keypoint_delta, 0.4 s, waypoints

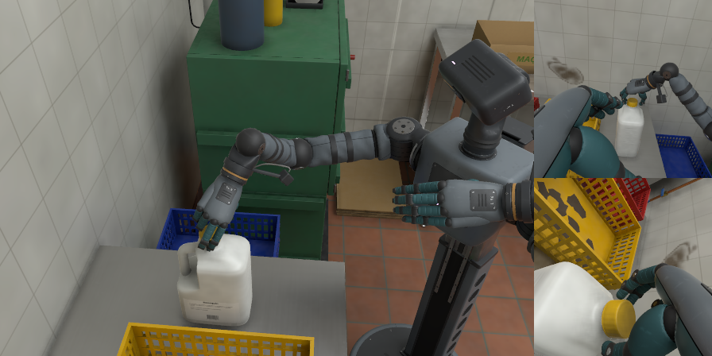R -127 806 757, -40 91 9, -23 0 -97, 54, tips 15 12 125, 24 81 125, 6 81 126, -10 40 66, -22 39 60. L 281 601 656, -35 66 66, 94 26 24, 96, tips 15 12 123, 21 -106 124, 4 -106 125, -13 -107 122, -28 -104 102. Camera 1073, 0 65 76, 100 1 0

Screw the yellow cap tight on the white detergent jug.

R499500524469500447531500465t500505500i500495500m500495500r500500500l500500500 L500500500499500500499500500
